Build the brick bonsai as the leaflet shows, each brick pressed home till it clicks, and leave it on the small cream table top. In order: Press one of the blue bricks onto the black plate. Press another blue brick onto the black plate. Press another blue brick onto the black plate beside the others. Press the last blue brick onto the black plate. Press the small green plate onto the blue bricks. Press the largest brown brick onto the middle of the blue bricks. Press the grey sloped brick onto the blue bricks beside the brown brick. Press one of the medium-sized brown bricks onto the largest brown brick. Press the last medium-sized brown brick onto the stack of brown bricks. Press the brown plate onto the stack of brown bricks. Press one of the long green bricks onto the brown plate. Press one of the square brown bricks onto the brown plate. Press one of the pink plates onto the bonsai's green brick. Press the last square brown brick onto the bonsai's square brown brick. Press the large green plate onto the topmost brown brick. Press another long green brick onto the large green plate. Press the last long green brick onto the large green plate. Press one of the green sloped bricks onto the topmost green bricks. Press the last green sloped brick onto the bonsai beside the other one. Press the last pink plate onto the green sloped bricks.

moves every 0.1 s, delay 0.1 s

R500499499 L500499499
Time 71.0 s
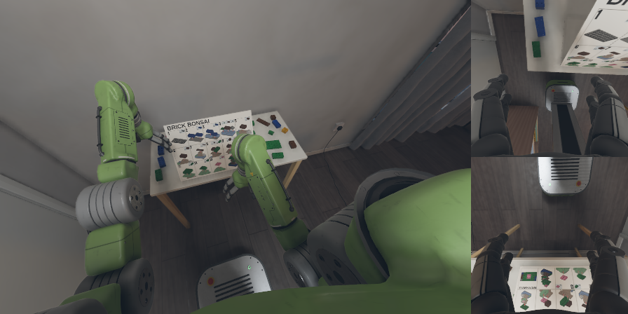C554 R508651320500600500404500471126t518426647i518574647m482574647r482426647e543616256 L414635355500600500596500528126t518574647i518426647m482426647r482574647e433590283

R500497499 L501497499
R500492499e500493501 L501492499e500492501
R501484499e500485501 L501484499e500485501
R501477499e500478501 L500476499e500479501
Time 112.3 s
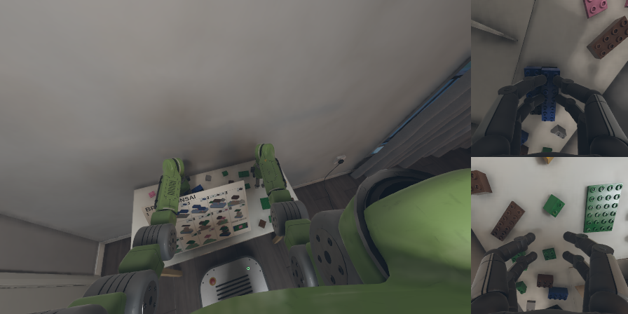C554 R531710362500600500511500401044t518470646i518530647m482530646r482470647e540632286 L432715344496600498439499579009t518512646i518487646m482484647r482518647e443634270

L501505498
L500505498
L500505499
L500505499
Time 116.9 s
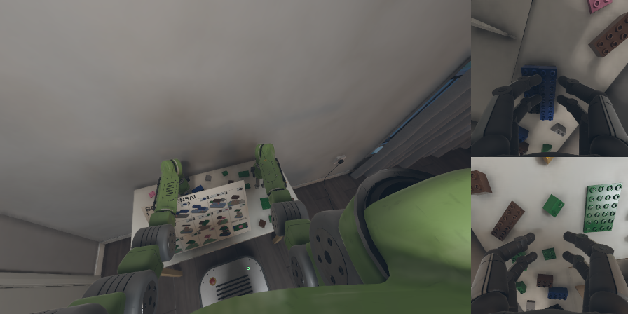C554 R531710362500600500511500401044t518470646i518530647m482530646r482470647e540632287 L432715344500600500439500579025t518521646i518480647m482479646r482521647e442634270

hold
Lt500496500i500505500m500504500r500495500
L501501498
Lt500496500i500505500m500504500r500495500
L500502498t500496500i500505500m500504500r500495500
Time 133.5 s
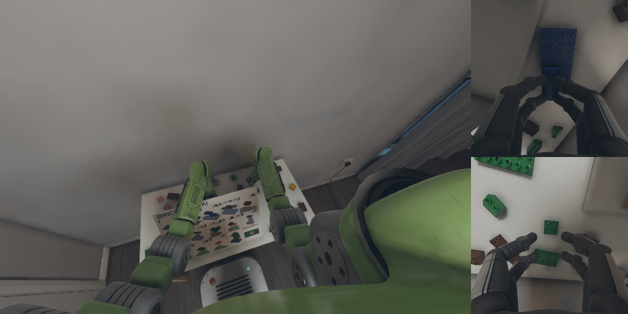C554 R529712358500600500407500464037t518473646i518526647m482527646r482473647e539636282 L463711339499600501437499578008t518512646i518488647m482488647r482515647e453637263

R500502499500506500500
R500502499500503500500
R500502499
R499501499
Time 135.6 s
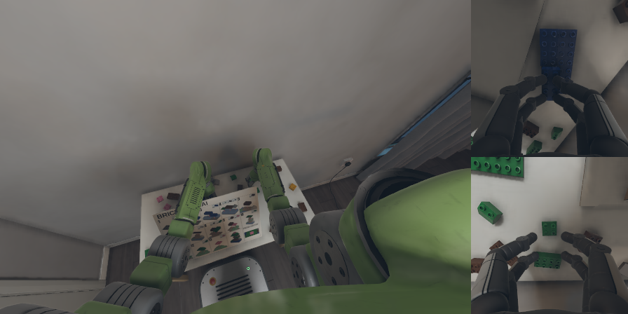C554 R528713358500600500405500470037t518473646i518526647m482527646r482473647e539636283 L463711339499600501437499578008t518512646i518488647m482488647r482515647e453637263

L503500497501499498500
L502500498
L501500499
L500502499
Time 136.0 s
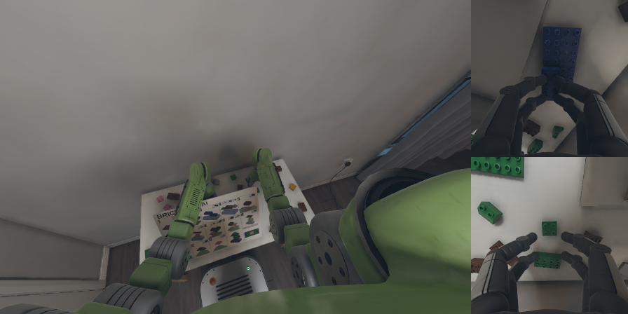C554 R528713358500600500405500470037t518473646i518526647m482527646r482473647e539636283 L464711339501600501436499577008t518512646i518488647m482488647r482515647e453638262

L500504499
L500505499
L499505499
L498505499
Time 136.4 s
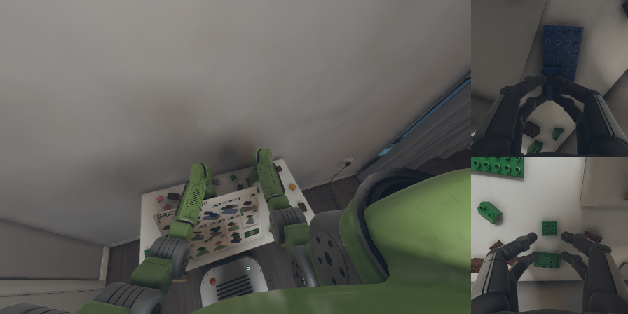C554 R528713358500600500405500470037t518473646i518526647m482527646r482473647e539636282 L464713339501600501436499577008t518512646i518488647m482488647r482515647e453638262

L498504499
L499504499
L499505499
L499505499
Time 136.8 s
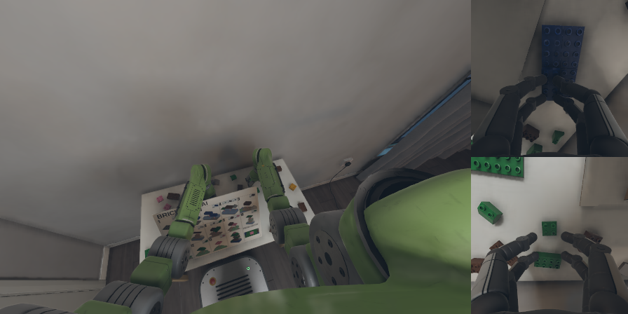C554 R528713358500600500405500470037t518473646i518526647m482527646r482473647e539636283 L464715339501600501436499577008t518512646i518488647m482488647r482515647e453638262

L500505499
L500505498
L499506497t501483492i500526486m500526486r500474487
L499508496t501481490i500529483m500530483r500470484
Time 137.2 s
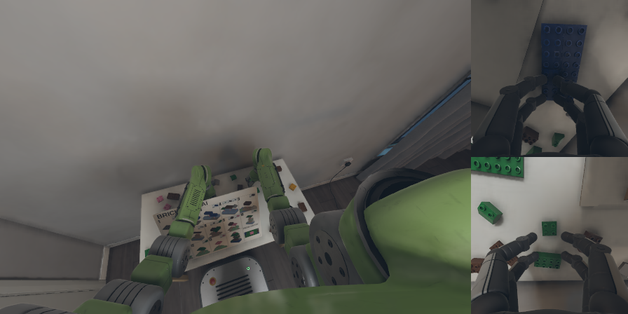C554 R528713358500600500405500470037t518473646i518526647m482527646r482473647e539636283 L464717339501600502436499577008t518512646i518488647m482488647r482515647e453638263

L499510495t501479488i500532480m500533480r500467481
L499512495t501477488i500534479m500534479r500466480
L499514494t501477487m500535478r500465479
L499516493t501475486i500537476m500538476r500462477
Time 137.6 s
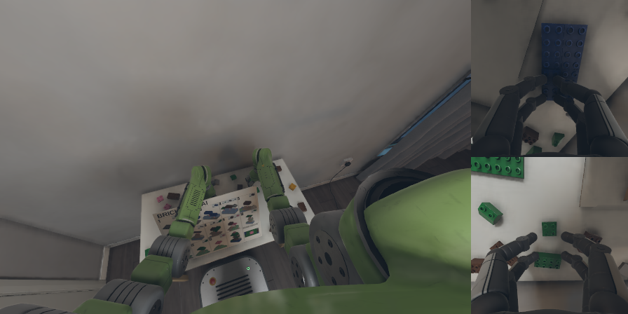C554 R528713359500600500405500470037t518473646i518526647m482527646r482473647e539636284 L464717340501600503436498577008t518512646i518488647m482488647r482515647e453638264

L499516493m500538475r500462476
L499518492t501474485i500538475r500461475
L499520491m500539475
L498522491
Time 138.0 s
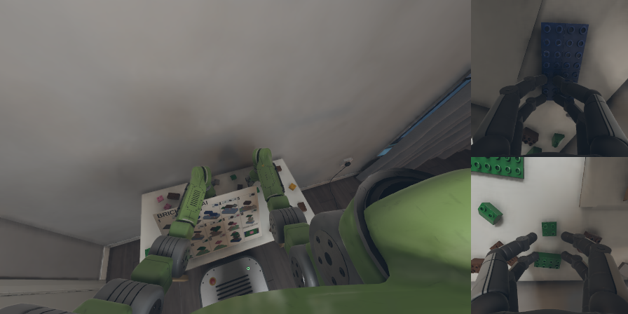C554 R528713359500600501405500470037t518473646i518526647m482527646r482473647e539636285 L464718340501600504436498577008t518512646i518488647m482488647r482516647e453639264

L498525490t501473485i500539474m500539474r500460474
L499501502500500500500t501472484i500539473m500540473r500458473
hold
hold
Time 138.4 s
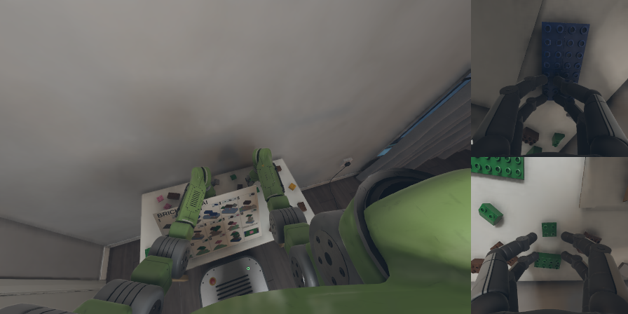C554 R528713359500600500405500470037t518473646i518526647m482527646r482473647e539636284 L464717340501600504436497577007t517512646i518489646m482488647r482516647e452639263

L500501498
hold
hold
hold
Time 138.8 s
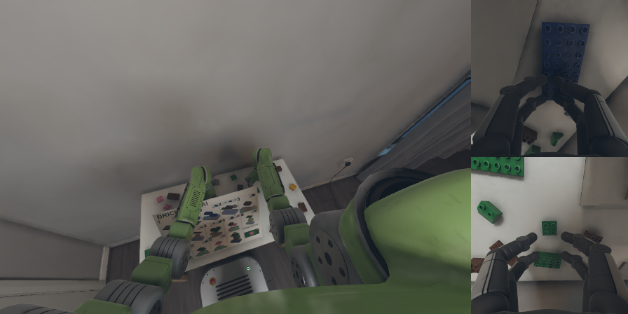C554 R528713358500600500405500470037t518473646i518526647m482527646r482473647e539636282 L464718340501600504436498577007t517512646i518489646m482488647r482516647e453639262

hold
hold
R499505499t500505500i500495500m500496500r500505500 L499500498t501476487i500534478m500535477r500463477
R499510499 L499499498t501494496i500513492m500514492r500484491
